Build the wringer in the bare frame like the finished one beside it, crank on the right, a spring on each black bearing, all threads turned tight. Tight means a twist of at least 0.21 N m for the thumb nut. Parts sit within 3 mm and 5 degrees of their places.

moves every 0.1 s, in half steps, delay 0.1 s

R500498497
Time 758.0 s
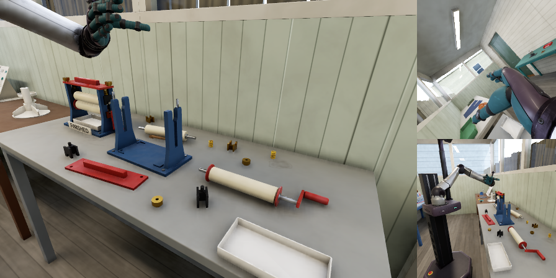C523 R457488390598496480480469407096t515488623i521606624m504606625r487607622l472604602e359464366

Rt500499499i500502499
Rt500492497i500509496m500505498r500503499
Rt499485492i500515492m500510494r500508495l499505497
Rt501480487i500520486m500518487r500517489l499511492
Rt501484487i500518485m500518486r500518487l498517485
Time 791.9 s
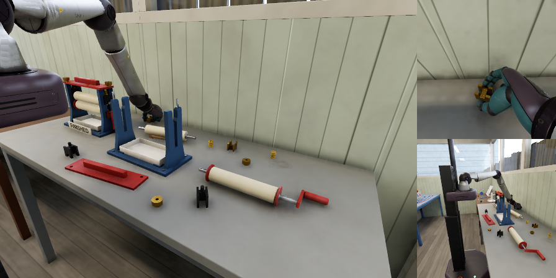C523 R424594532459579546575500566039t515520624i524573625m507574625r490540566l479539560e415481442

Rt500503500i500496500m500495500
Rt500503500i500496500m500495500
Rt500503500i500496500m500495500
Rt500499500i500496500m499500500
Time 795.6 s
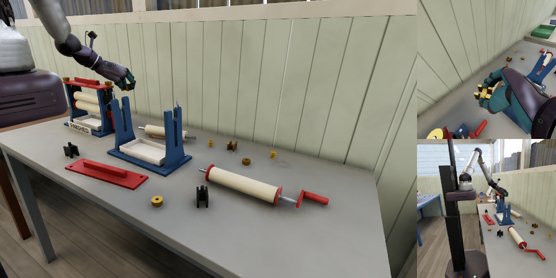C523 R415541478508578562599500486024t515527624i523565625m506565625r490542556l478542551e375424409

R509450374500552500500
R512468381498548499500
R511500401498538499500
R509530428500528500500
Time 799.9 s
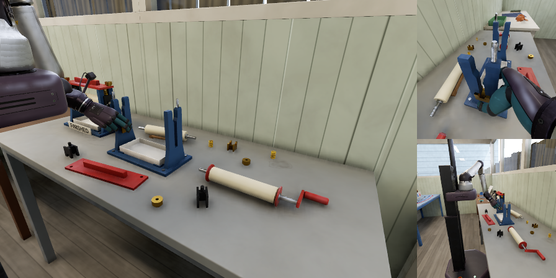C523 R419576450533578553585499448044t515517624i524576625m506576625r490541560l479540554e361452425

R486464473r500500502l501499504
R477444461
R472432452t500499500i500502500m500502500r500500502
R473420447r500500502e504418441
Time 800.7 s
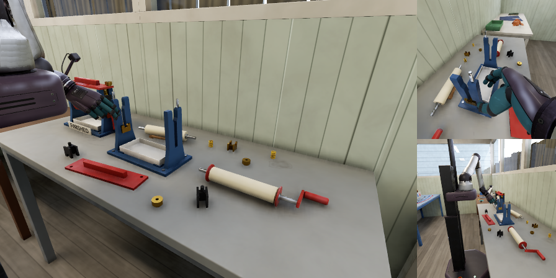C523 R413558438532579551586499448048t515516624i524578625m506578625r490540566l479539559e363433412

R572406471485496509500
R608436497485496509500
R628462516485496509500
R638484530487496507500
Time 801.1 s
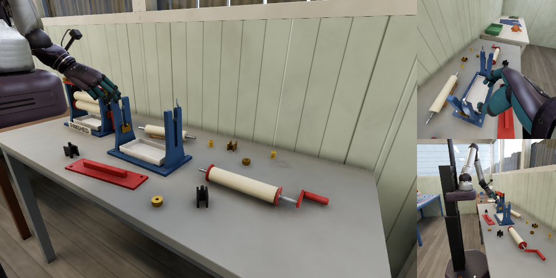C523 R421542433527585546587499450048t515515624i524578625m506578625r490540566l479539559e378416399

R642496538489496507500
R642504541491496505500e554516541
R642510543492496504500
R641514545492496504500
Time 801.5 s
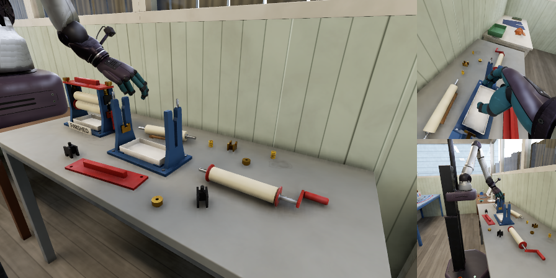C523 R440540437523588541588499452048t515515624i524578625m506578625r490540566l479539559e389415401

R640518546492498504500
R640522544491498505500
R640526544491498505500
R638530540492496504500
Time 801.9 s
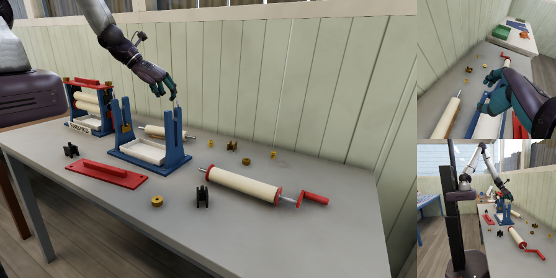C523 R465544446520591536589499454048t515515624i524578625m506578625r490540566l479539559e399420410

R638536537492496504500
R634544531492496504500
R634552526493498505500e603568535
R630562520493498505500
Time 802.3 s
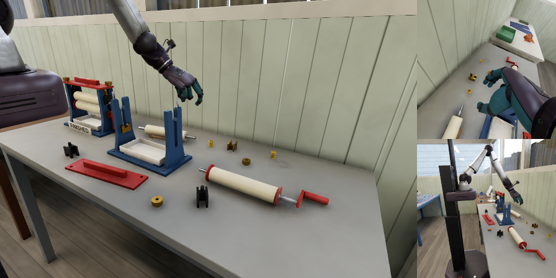C523 R487549452517594531590499456048t515515624i524578625m506578625r490540566l479539559e415428417

R626572512493498505500
R618582503492498504500
R610592494493498505500
R595596487495498503500
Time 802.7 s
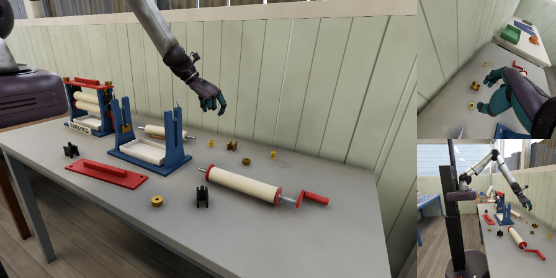C523 R507560455513595527590500457048t515515624i524578625m506578625r490540566l479539559e432440421

R579594482496498502500e570594513
R556580481e547580512
R538562482e530562511
R523540485500500500500e521542506
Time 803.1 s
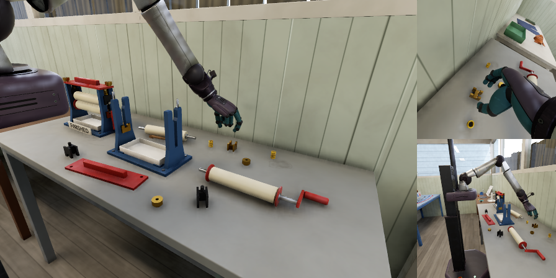C523 R521576452511596524591500458048t515515624i524578625m506578625r490540566l479539559e445454422

R513526490e513526503
R508514493e507518503
R504508495
hold
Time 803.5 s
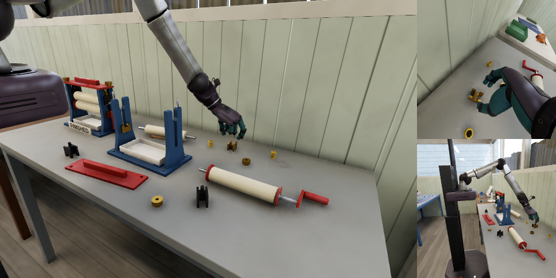C523 R524581451511596524591500458048t515515624i524578625m506578625r490540566l479539559e448460423

R500502497
hold
hold
hold
R500514503499500502500
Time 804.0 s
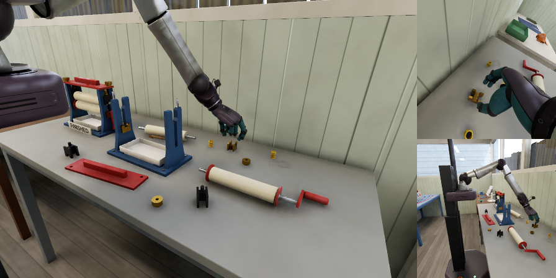C523 R525582451511596524591500458048t515515624i524578625m506578625r490540566l479539559e448461423

R501532508
R503546513t500507500i500497500m500497500
R504552514t500503500m500496500
R504550511t500509499i500495500m500495499r500500499l500500499
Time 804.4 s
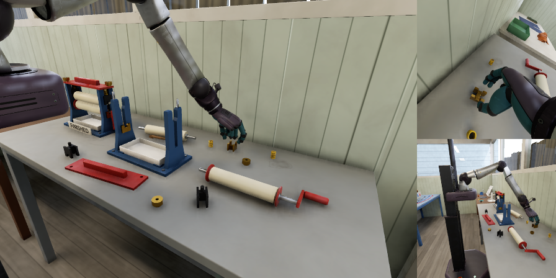C523 R525587452510597523591500458043t515519624i524577625m506577625r490540566l479539559e449464423

R505544509t500499500i500500501m500499500r500500501l500500501
R503530505i500500501r500500501
Rt500497501i500501500
Ri500499499
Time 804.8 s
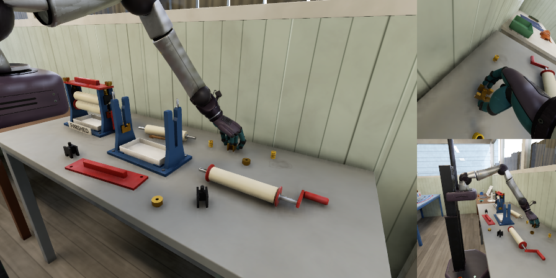C523 R526593454510597523591500458040t515520624i524575626m506575625r490540566l479539560e451471424

Rl500500499
hold
Rt500506500i500496500m500495500
hold
R500500500498500499500t500506500i500496500m500495500
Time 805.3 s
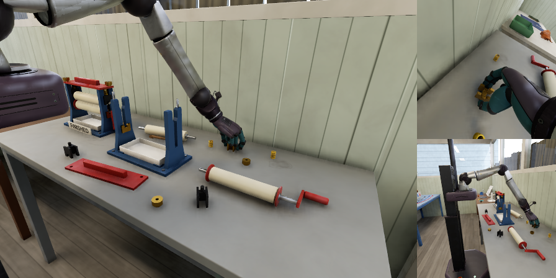C523 R526594454510597524591500458035t515522625i524572625m506572625r490540566l479539559e451472424

Rt500505500i500496500m500495500
Rt500505500i500496500m500495500
Rt500500499i500496500m500499500
Rt500503499i500501500m500499499
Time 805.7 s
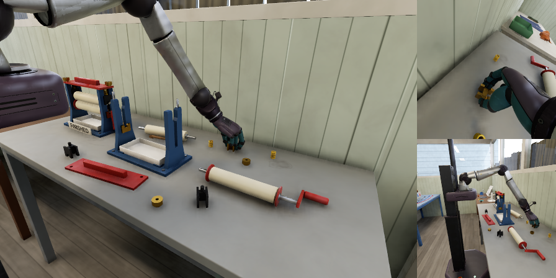C523 R526594454511597523591500458027t515526625i524568625m506568626r490540566l479539559e451472425

Rt501512497i499496499m500495498r500500498l500500499
Rt502522494i499492498m500490497r500500497l501500497
Rt502527491i499488497m500487495
Rr500500497l501501497
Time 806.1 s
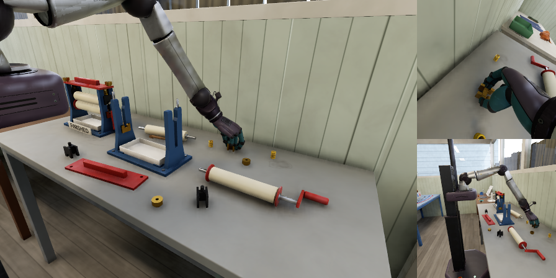C523 R526594454511597523591500458025t515528624i524568625m506567625r490540564l479539557e451473425

Rm499487495r500500497
Rr500500497l500500498
Rr500500497l500500498
hold
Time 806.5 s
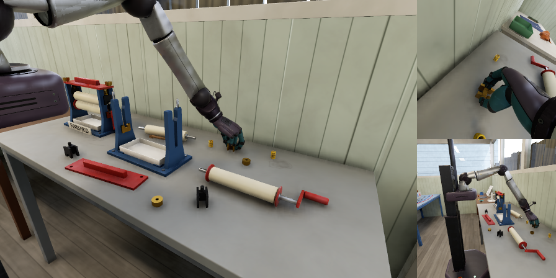C523 R526594454511597523591500458024t515528624i524567625m506567625r491540561l479540555e451473425

R500498497r500501497l500501498
R500494497
R498474496
R495454496500502500500t503525491i498488496r499501499l500501499e491462495
R485440490500512500500
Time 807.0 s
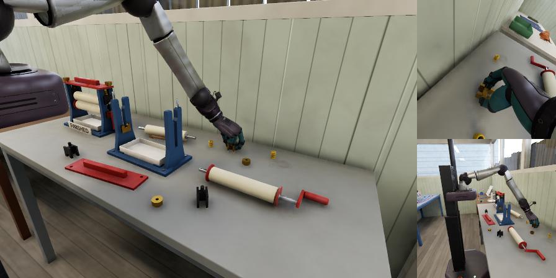C523 R526594454511597523591500458024t515528624i524567625m506567625r491541557l479541552e451472424

R471442482500524500500
R460456476500536500500r500501499l500500499
R454474471500542500500
R450488470500546500500
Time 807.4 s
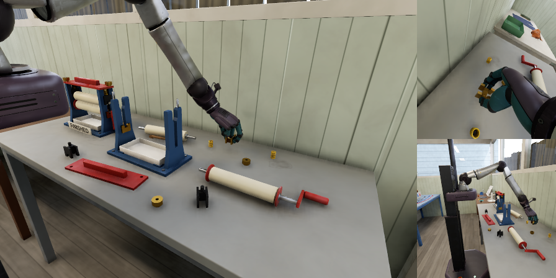C523 R523585452513597522586500449024t515528624i524567625m506567625r490542557l478542551e448464424

R450492467499546502500
R450494467499546502500
R451500468499544502500
R459518474498538499500
